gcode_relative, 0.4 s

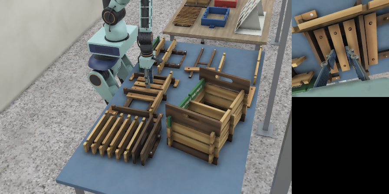R 298 -189 844, 1 0 -100, 1 -100 0, 38. Base. Camera 898 -1630 1944, -32 73 -61, 93 35 -7

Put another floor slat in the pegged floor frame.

G91 G1 X8.6 Y9.2 Z19.1 A0.0 B0.0 C0.3 S38.0
